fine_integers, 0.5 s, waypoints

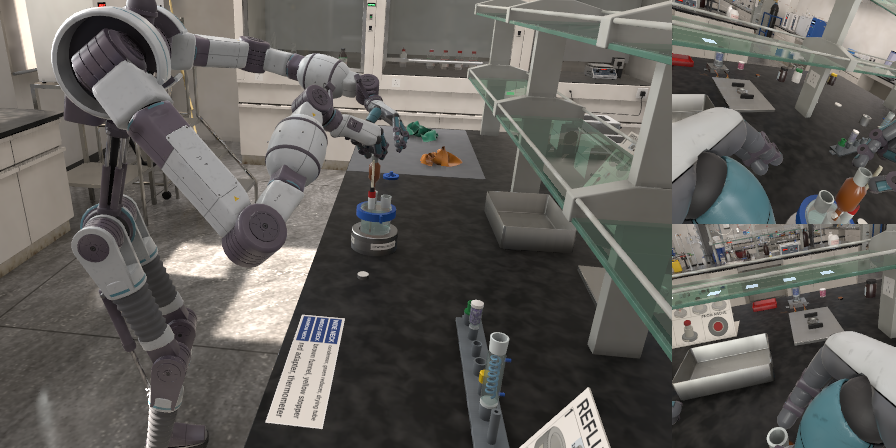R 660 44 1089, 39 52 -76, 82 -58 2, 10, tips 21 37 153, 23 79 155, 9 55 78. L 701 209 1085, -40 -65 -65, -85 53 -1, 119, tips 21 14 152, 30 -130 154, 6 -130 154. Base. Camera 364 -1474 1512, 11 92 -39, 99 -11 3
66015,4389,108867,-23933,-12489,-8907,954,2126,3720,15329,2325,7880,15478,913,5549,7842,70090,20894,108548,11301,-20489,5303,11900,2116,1370,15186,2953,-12971,15353,574,-13034,15429,0,0,0

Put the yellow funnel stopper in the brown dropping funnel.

65463,-4137,110212,-24910,-11127,-9301,3170,2124,2163,15331,2172,9421,15476,854,5411,9182,70075,20879,108524,11303,-20488,5299,11900,2124,1366,15202,2960,-12965,15357,572,-12999,15405,2,1,-1
